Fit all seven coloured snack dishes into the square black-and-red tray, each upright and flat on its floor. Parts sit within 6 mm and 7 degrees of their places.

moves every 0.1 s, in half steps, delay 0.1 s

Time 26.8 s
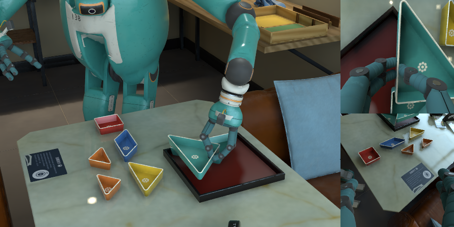C527 R382632588567568471476483404126t500425646i512574647m488574647e325619671 L522672523472594481410481539000t500507644i512494646m488493646e548602607

L500516500
L500524500502500499500
L500526500
L500528500
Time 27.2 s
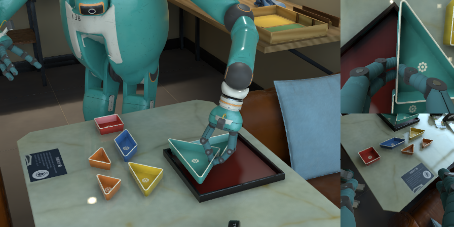C527 R382632588567568471476483404126t500425646i512574647m488574647e325619671 L522676523473594482410481539000t500507644i512494646m488493646e547603606

L501528502
L500524500
L500520500
L500514500
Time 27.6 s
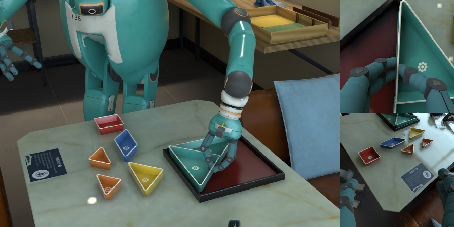C527 R382632588567568471476483404126t500425646i512574647m488574647e325619671 L522682523473594482410481539000t500507644i512494646m488493646e545606606

L500510500t500478487i500516492m500517491
Lt500492497i500506498m500506498
Lt500501500i500499500m500499500
Lt500502500i500498500m500498500
Lt500503500i500497500m500497500
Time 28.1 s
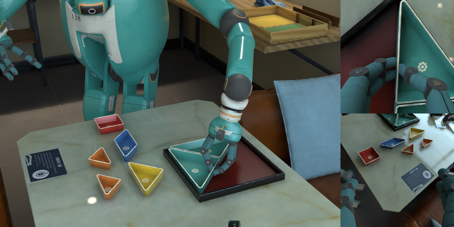C527 R382632588567568471476483404126t500425646i512574647m488574647e325619671 L522683523473594481410482539001t500510645i512492646m488491646e544607605

Lt500504500i500496500m500496500
Lt500507500i500493500m500493500
hold
hold
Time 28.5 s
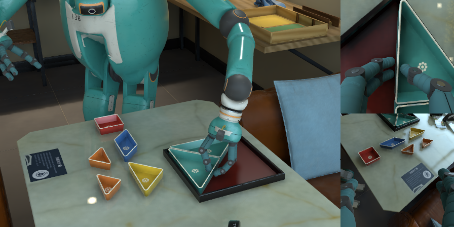C527 R382632588567568471476483404126t500425646i512574647m488574647e325619671 L522684523473594482410481539011t500515645i512487646m488487646e543607605

hold
hold
hold
L500498500i500499500
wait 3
